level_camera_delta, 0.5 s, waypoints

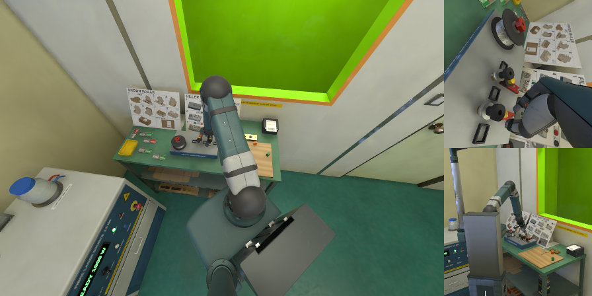R -87 821 657, 36 89 28, -79 13 60, 9, tips 16 30 124, 15 64 126, 6 43 74. Base. Head -35 56. Camera 1797, 0 83 56, 100 0 0

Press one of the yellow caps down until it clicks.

R502472504480562537491t500508500i502488500m500500501 B500500500
